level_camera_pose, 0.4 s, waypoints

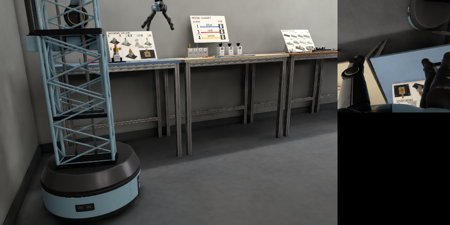R -57 -182 1911, 0 100 0, -99 0 -11, 152, tips 0 -92 176, 30 125 157, 0 90 178, -30 125 157. Base. Camera 922, -1 24 97, 100 4 0
R486454728500600500401500489152t500500500i500500500m500500500r500500500 B500500500

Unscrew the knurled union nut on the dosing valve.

R478450730499600500403499523128t500516499m500483499
